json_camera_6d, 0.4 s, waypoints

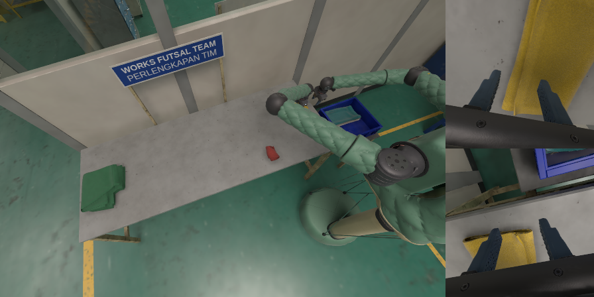R 751 -387 1569, 6 36 93, 30 88 -36, 54. L 606 -341 1560, 6 36 93, -30 -88 36, 54. Base. Camera 2160, -9 -46 -88
{"right": {"position": [0.751, -0.387, 1.569], "rotation": [0.951, -0.304, 0.061, 0.305, 0.881, -0.361], "gripper": 0.054}, "left": {"position": [0.606, -0.341, 1.560], "rotation": [-0.951, 0.304, -0.056, -0.303, -0.882, 0.360], "gripper": 0.054}, "base": [0.000, 0.000, 0.000]}

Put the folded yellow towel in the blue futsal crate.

{"right": {"position": [0.666, -0.358, 1.607], "rotation": [0.954, -0.293, 0.055, 0.294, 0.893, -0.341], "gripper": 0.054}, "left": {"position": [0.517, -0.314, 1.599], "rotation": [-0.955, 0.293, -0.051, -0.292, -0.893, 0.343], "gripper": 0.054}, "base": [0.000, 0.000, 0.000]}
